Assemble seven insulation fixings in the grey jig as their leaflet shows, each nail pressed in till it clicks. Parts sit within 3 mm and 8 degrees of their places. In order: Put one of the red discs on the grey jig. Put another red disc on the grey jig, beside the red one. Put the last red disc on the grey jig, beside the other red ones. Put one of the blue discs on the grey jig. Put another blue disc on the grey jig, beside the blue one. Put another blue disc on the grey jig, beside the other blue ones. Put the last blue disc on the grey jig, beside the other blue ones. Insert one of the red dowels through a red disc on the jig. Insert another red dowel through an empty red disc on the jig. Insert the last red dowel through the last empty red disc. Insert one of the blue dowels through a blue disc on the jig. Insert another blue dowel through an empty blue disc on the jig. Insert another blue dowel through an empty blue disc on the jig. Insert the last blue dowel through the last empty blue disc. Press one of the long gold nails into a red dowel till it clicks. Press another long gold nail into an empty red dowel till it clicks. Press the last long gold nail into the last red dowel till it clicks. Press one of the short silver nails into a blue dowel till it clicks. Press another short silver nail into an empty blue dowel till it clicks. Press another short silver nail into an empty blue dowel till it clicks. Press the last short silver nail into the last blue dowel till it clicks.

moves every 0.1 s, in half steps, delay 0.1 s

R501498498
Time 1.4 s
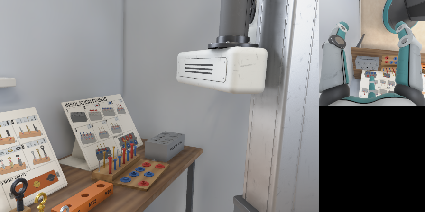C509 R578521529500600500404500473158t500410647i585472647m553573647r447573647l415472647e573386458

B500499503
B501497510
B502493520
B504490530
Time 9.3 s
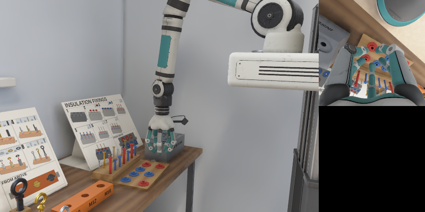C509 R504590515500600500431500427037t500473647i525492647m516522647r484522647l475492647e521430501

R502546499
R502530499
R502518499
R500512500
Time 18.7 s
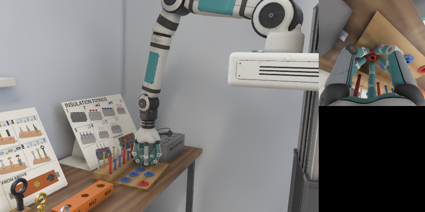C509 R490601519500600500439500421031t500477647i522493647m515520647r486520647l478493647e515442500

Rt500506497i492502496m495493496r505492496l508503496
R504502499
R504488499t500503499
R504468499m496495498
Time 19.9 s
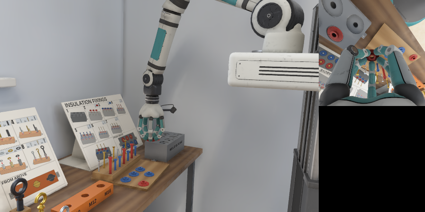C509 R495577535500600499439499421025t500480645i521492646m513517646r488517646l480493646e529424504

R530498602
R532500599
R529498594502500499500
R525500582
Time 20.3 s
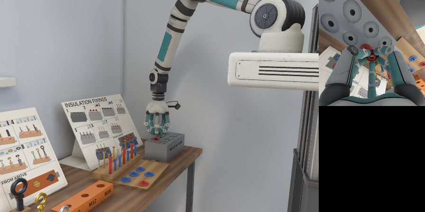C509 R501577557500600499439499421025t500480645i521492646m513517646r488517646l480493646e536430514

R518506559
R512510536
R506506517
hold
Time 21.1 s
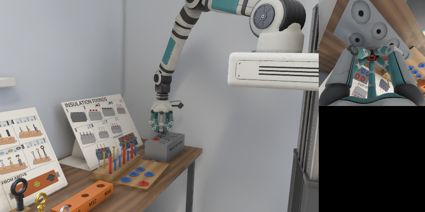C509 R505579569500600500439500421025t500480645i521492646m513517646r488517646l480493646e538434518

hold
R500498496
hold
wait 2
R501514497
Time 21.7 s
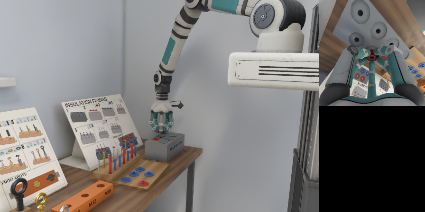C509 R505579569500600500439500421025t500480645i521492646m513517646r488517646l480493646e538434518

R501530497
R501528497
R502516499
Rt500499500i496502498m498498498r502498498l503502498
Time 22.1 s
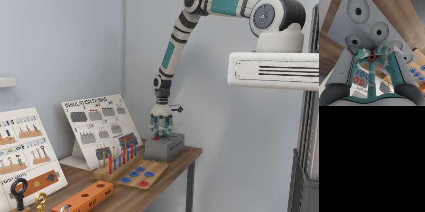C509 R505585569500600500439500421025t500480645i521492646m513517646r488517646l480493646e537439519

R501500497t500496501i501501500m501502500r499502500l499500500
R501500497t500493502i504499501m503504501r497505501l495499501
Ri505499501m504505501r497505501l495499501
Rt500493502i506499502m504505502r496506502l495499501
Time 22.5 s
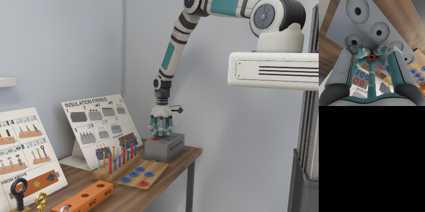C509 R505584569500600500439500421030t500477645i522492646m514519646r486519646l478492646e537439519

R503496497t500494502i506499502l495499501
R501478491t500495501m502503501r497504501l496499501
R498460479r499502501l499499501
R493464447t500501500i500500499m500499500r500499500
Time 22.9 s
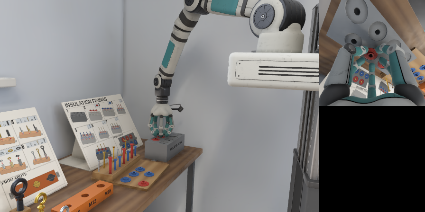C509 R505580567500600500439500421042t500471647i527491647m517523647r483524647l473491647e537434517

R489480414i498500500m499499500r501498500l501500500
R485490399i498500499
R483494395
R484498392
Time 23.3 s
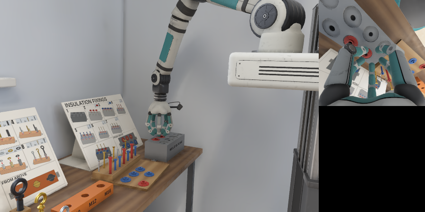C509 R502578549500600500439500421039t500473647i526491647m516522647r484522647l474491647e534427511

R484498392
R485498394
R485498394
R487500394
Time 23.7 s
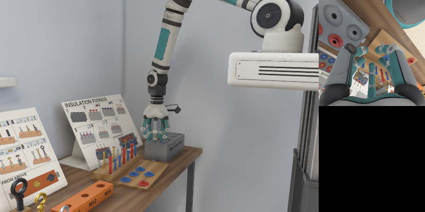C509 R497578523500600500439500421038t500473647i525491646m516522647r484522647l474491647e526420498

R487500394
R485498394
R483498395
R485498394
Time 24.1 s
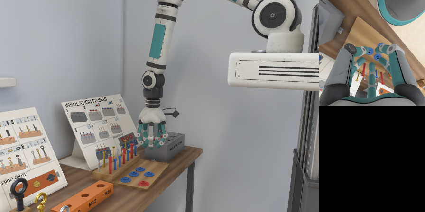C509 R494578500500600501439501421038t500473647i525491646m516522647r484522647l474491647e519417485

R488500395
R487500404
R489500416
R492508439
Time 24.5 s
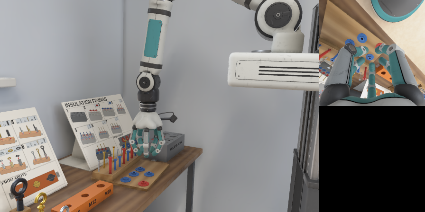C509 R491578478500600501439501421038t500473647i525491646m516522647r484522647l474491647e513416471

R496514463
R500510483
hold
hold
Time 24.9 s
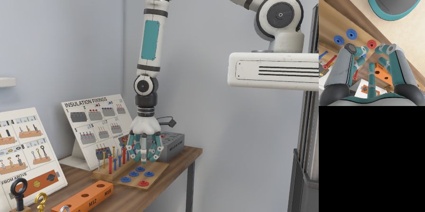C509 R490580473500600500439500421038t500473647i525491646m516522647r484522647l474491647e511418468

hold
hold
hold
R503500503
R504500505
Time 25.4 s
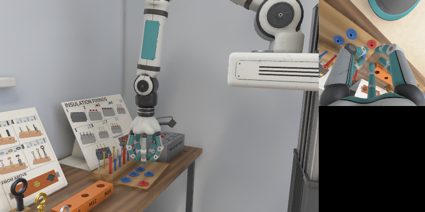C509 R490580473500600500439500421038t500473647i525491646m516522647r484522647l474491647e511418468

hold
hold
hold
R501522502
R499548503
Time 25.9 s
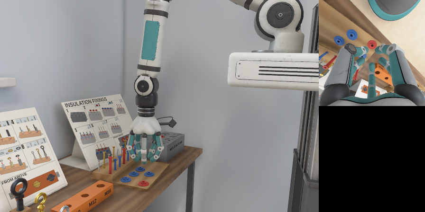C509 R490580474500600500439500421038t500473647i525491646m516522647r484522647l474491647e511418468

R500568500
R500574500
R503566501
R503550501
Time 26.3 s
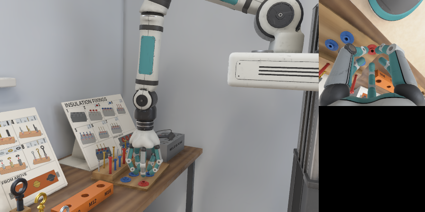C509 R489596474500600500439500421038t500473647i525491646m516522647r484522647l474491647e503434470

R503530501
R503516501
R503508501
Rt500504500i497501500m498497500r502497500l504502500
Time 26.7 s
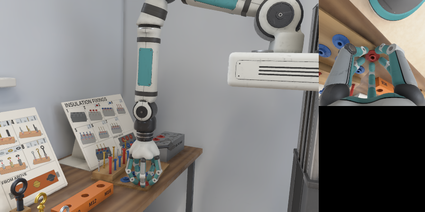C509 R489601474500600500439500421038t500473647i525491646m516522647r484522647l474491647e502438470

Rt500505500i496502500m497496500r503496500l505502500
hold
Rt500503498i497501498m497496498r503496498l504501498
Rt500506497i493502496m495493496r505493496l508503496
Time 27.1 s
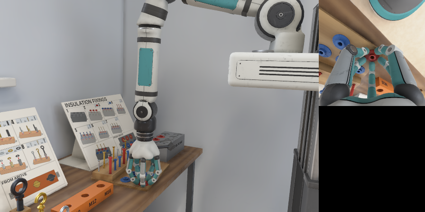C509 R489601474500600500439500421031t500476647i522493646m514519647r486519647l478493647e502438471

Rt500506497i493502497r505493496
R504496500
R504480500
R504454500
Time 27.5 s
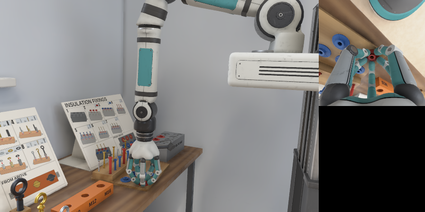C509 R489601474500600500439500421025t500480645i521493646m513517645r488517645l480493645e502436470

R504428500t500503499
R505414509
R507408523
R510424550
